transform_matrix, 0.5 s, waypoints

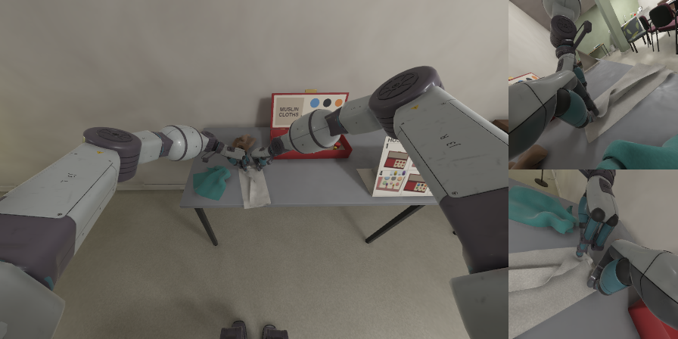R 781 -28 20, 1 -1 -100, 64 77 0, 0, tips 12 59 150, 27 53 151, 8 57 80. L 765 52 34, -3 -38 -92, 8 92 -38, 0, tips 13 -52 152, 27 -59 153, 9 -56 79. Base. Head 0 48. Camera 127 0 732, 67 0 -74, 0 -100 0
right matrix: -0.772 0.636 0.007 0.781 0.636 0.772 -0.010 -0.028 -0.011 -0.003 -1.000 0.020; gripper: 0.000; thumb: 0.012 0.059 0.150; index: 0.027 0.053 0.151; middle: 0.008 0.057 0.080
left matrix: -0.996 0.083 -0.029 0.765 0.088 0.920 -0.382 0.052 -0.005 -0.383 -0.924 0.034; gripper: 0.000; thumb: 0.013 -0.052 0.152; index: 0.027 -0.059 0.153; middle: 0.009 -0.056 0.079
base: 0.000 0.000 0.000
head: 0.000 0.837

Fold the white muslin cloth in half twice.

right matrix: -0.772 0.636 0.007 0.781 0.635 0.772 -0.010 -0.028 -0.012 -0.003 -1.000 0.025; thumb: 0.020 0.052 0.151; index: 0.025 0.063 0.153; middle: 0.008 0.055 0.084
left matrix: -0.996 0.083 -0.029 0.766 0.087 0.920 -0.382 0.052 -0.005 -0.383 -0.924 0.034; thumb: 0.024 -0.075 0.143; index: 0.030 -0.037 0.142; middle: 0.009 -0.055 0.079
head: 0.002 0.836
